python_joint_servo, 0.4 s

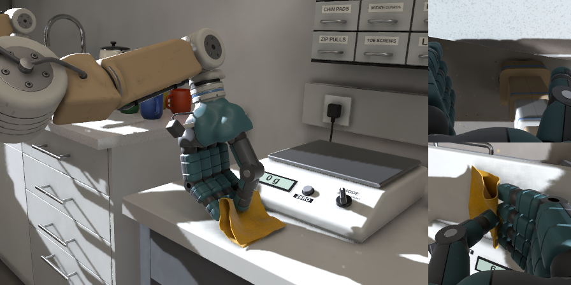R joints 25 42 75 -160 101 88, 518 -590 898, -2 -33 -94, 8 94 -33, 0, tips 0 -14 180, 43 7 184, 14 7 184, -14 7 184, -43 7 183. L joints 50 14 60 16 -108 98, 653 241 942, 0 0 -100, 0 -100 0, 156, tips 0 97 180, 43 -93 183, 14 -93 183, -14 -93 183, -43 -93 183. Torso joints 588. Camera -77 -928 1172, 81 53 -24, 55 -84 3
right.servo_j([0.428, 0.730, 1.314, -2.787, 1.763, 1.538])
right.gripper.move(0.000)
right.move_thumb(0.000, -0.014, 0.180)
right.move_index(0.043, 0.007, 0.184)
right.move_middle(0.014, 0.007, 0.184)
right.move_ring(-0.014, 0.007, 0.184)
right.move_little(-0.043, 0.007, 0.183)
left.servo_j([0.877, 0.239, 1.049, 0.274, -1.890, 1.711])
left.gripper.move(0.156)
left.move_thumb(0.000, 0.097, 0.180)
left.move_index(0.043, -0.093, 0.183)
left.move_middle(0.014, -0.093, 0.183)
left.move_ring(-0.014, -0.093, 0.183)
left.move_little(-0.043, -0.093, 0.183)
torso.move(0.588)

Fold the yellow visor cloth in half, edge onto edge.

right.servo_j([0.426, 0.697, 1.311, -2.783, 1.757, 1.551])
right.move_thumb(0.000, 0.007, 0.171)
right.move_index(0.043, -0.002, 0.180)
right.move_middle(0.014, -0.002, 0.180)
right.move_ring(-0.014, -0.002, 0.180)
right.move_little(-0.043, -0.002, 0.180)
